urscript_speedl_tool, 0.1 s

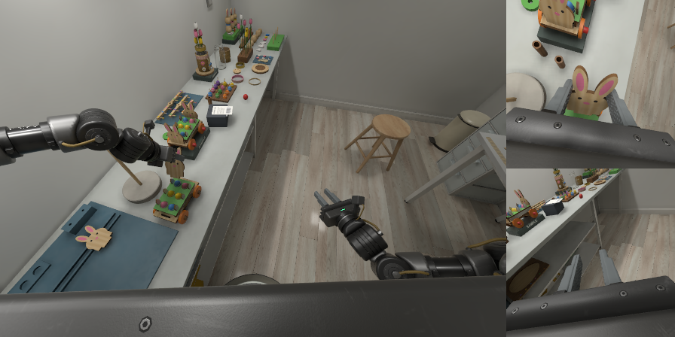R 248 602 326, -28 34 90, 96 0 30, 30. L -300 549 454, 14 85 51, 98 -4 -21, 56. Base. Camera 750, 0 81 59, 100 0 0

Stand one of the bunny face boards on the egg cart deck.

speedl(in_tool([0.000, 0.000, 0.000, 0.00, 0.00, 0.00]), a=5) # right
rq_move(186) # right
speedl(in_tool([-0.079, 0.032, 0.150, -0.02, 0.70, 0.17]), a=5) # left
rq_move(148) # left
set_base([0.000, 0.000, 0.00])
